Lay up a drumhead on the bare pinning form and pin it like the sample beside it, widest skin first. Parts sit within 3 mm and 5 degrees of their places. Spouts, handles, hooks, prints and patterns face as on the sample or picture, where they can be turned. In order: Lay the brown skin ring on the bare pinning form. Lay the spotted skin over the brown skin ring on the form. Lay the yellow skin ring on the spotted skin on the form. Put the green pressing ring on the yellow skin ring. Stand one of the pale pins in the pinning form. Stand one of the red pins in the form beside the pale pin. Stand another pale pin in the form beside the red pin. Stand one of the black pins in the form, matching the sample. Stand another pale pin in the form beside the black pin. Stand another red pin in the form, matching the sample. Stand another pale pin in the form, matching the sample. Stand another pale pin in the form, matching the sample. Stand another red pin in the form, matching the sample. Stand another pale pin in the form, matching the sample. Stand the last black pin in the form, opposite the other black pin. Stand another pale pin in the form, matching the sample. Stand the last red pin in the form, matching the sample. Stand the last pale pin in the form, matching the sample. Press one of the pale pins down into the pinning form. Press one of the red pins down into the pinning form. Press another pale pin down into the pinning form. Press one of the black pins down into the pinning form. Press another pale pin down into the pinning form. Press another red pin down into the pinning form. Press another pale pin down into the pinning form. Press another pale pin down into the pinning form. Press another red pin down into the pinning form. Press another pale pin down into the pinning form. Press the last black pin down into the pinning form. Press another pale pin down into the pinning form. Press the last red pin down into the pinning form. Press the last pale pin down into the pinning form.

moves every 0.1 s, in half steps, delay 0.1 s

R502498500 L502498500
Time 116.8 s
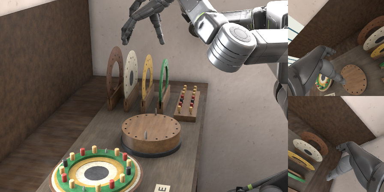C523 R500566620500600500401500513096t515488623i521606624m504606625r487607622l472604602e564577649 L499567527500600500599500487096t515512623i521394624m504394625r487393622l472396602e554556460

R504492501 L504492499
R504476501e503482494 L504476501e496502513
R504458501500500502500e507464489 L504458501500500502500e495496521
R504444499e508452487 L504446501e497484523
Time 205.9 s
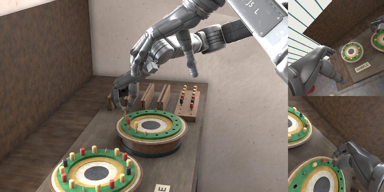C523 R483618507497600500400497504005t514537625i524557626m506559625r490541561l479540556e561576566 L510557420500600500598500479096t515512623i521394624m504394625r487393622l472396602e570549358

hold
hold
R505496503
hold
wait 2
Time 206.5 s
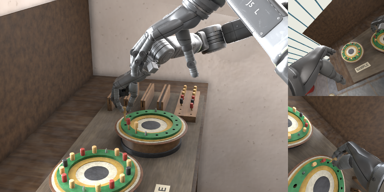C523 R483618507497600500400497504005t514537625i524557626m506559625r490541561l479540556e561576566 L510557420500600500598500479096t515512623i521394624m504394625r487393622l472396602e570549358

R504500499
R504504497
R504508497
R502512500
R502514502
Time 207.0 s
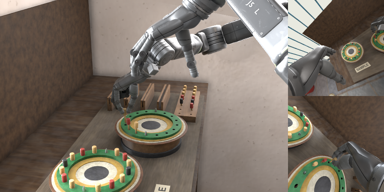C523 R483620506497600500400497504005t514537625i524557626m506559625r490541561l479540556e562577566 L510557420500600500598500479096t515512623i521394624m504394625r487393622l472396602e570549358

R502516502
R502518500
R502516500
R502510502
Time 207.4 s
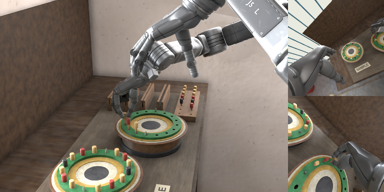C523 R483624506497600500400497504005t514537625i524557626m506559625r490541561l479540555e562578565 L510557420500600500598500479096t515512623i521394624m504394625r487393622l472396602e570549358

hold
hold
R502504502t501504498i500498499e498496500
R502510502t500501500i500499500m500499500
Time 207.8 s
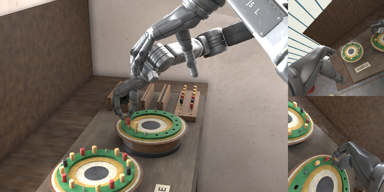C523 R483625506497600500400497504005t514538625i524557626m506559625r490541561l479540555e562578565 L510557420500600500598500479096t515512623i521394624m504394625r487393622l472396602e570549358

R502504502t500499500i500501500m500501500
R502492502t500498500i500502500m500501500
R502476502t500498500i500503500m500502500
R505462503t500498500i500503500m500503500
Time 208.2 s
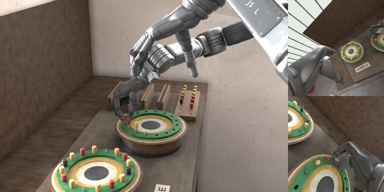C523 R483624506497600500400497504009t514535625i524558626m506560625r490541561l479540555e562578566 L510557420500600500598500479096t515512623i521394624m504394625r487393622l472396602e570549358

R512458514t500494500i500505500m500506500r500500501l500500501
R524462529t500490500i500509500m500510500r500500502l500500502
R542476553m500507500l500499503
R558490571i500505500m500503500r500500502e543498577
